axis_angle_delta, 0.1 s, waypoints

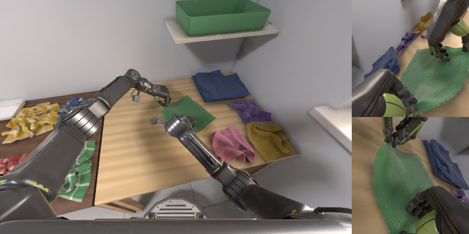R 469 -39 802, -3 -10 -99, 95 -30 0, 36, tips 15 21 124, 21 72 125, 4 73 125, -12 73 122, -28 75 109. L 610 58 846, 6 -17 -98, -6 98 -18, 1, tips 12 -36 125, 18 -53 126, 3 -52 126, -13 -47 122, -27 -49 109. Base. Head 0 52. Camera 99 1 1393, 62 0 -79, 0 -100 0

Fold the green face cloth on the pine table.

right position: 0.0 -0.1 -0.4; gripper: 3.6; thumb: 0.0 -0.1 0.0; index: 0.0 0.1 0.0; middle: 0.0 0.0 0.0; ring: 0.0 -0.1 0.0; little: 0.0 0.0 0.0
left position: 0.0 0.0 0.0; rotation: 0.23 0.87 0.44 0.4; gripper: 0.0; thumb: 0.7 -3.2 -1.5; index: 0.1 1.9 -0.8; middle: 0.2 1.1 -0.6; ring: 0.0 -0.1 0.0; little: 0.0 -0.1 0.0
base: 0.0 0.0 0.0
head: 0.0 -0.7
